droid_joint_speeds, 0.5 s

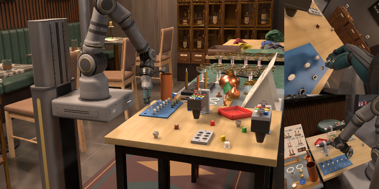R joints 6 9 47 141 -44 62 151, 291 66 58, 0 0 -100, 21 -98 0, 5, tips 13 30 105, 20 47 106, 5 48 105. Torso joints 519. Base. Camera 857 -1341 488, -38 89 -25, 92 38 -3

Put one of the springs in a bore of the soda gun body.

[0.24, 0.02, -0.24, -0.47, -0.33, -0.31, -1.13, 1.00, 0.000, 0.000, 0.000, 0.000, 0.000, 0.000, 0.000, 0.000, 0.000, 0.000, 0.000, 0.000, 0.000]
